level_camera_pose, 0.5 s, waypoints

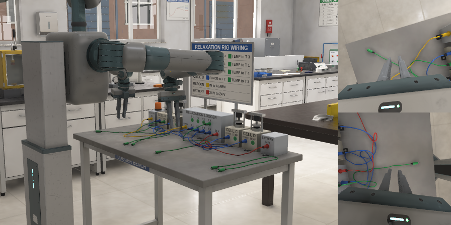R 25 424 2145, 10 97 -23, -92 1 -38, 23. L -277 446 2542, -12 97 22, 86 -1 50, 23. Base. Camera 542, 0 17 99, 100 1 0
R506606786510597477408501462023 L431612885488597522586499550023 B500500500

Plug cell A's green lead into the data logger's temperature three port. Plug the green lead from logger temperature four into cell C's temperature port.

R489618767483596480423500564023 L402619883474597505519500598023
